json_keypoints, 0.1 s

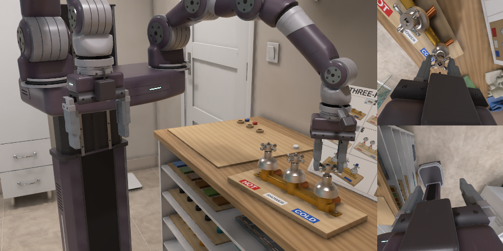R 359 -206 260, 0 0 -100, 0 -100 0, 94. L 574 275 133, -1 0 -100, 80 60 -1, 42. Base. Camera 1013 -526 491, -74 61 -29, 64 77 -1
{"right": {"points": [359.0, -206.3, 380.0, 358.7, -149.4, 259.9, 358.7, -263.4, 260.0]}, "left": {"points": [575.4, 274.4, 253.4, 598.9, 293.5, 133.2, 548.9, 256.1, 133.7]}, "base": [0.0, 0.0, 0.000]}

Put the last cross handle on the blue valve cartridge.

{"right": {"points": [358.8, -206.4, 380.0, 358.5, -149.6, 259.9, 358.5, -263.6, 260.1]}, "left": {"points": [575.3, 274.3, 245.3, 595.0, 290.5, 125.2, 552.7, 258.9, 125.5]}, "base": [-0.1, 0.0, 0.000]}
